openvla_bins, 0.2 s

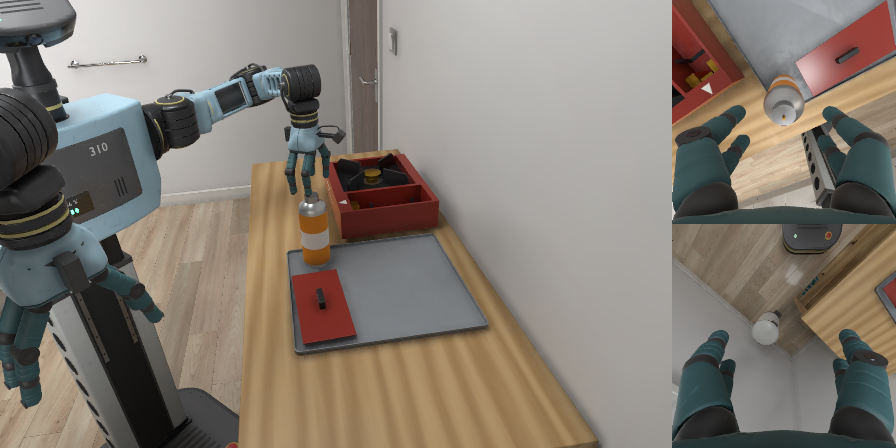R -257 122 473, 5 85 52, 60 -44 67, 112, tips 19 -66 131, 19 66 131, -19 66 131, -19 -66 131. L -59 -99 1048, 5 86 51, -38 49 -78, 80, tips 18 48 131, 19 -48 131, -19 -48 131, -19 48 131. Camera 685, -5 -85 -52

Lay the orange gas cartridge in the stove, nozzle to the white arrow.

128 128 128 128 128 128 255 128 128 128 128 128 128 128 128 128 128 128 128 129 145 139 128 128 128 183 128 128 128 128 128 128 128 128 128 128 128 128
